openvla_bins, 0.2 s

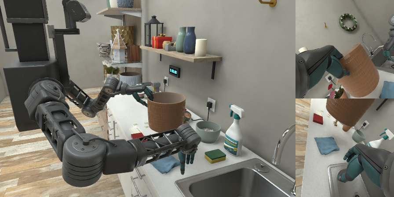R 154 285 860, 0 95 32, 31 -31 90, 56, tips 15 11 125, 21 82 125, 4 82 125, -12 83 121. L 8 23 1064, 63 75 18, -77 57 28, 8, tips 15 -30 125, 21 -56 125, 4 -50 126, -12 -58 122. Base. Camera 1571, 0 -94 -33

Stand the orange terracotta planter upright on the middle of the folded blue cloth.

128 128 128 128 128 128 149 128 128 128 128 128 128 128 128 128 128 128 128 127 157 106 129 131 130 0 128 128 128 128 128 128 128 128 128 128 128 128 128 128 128
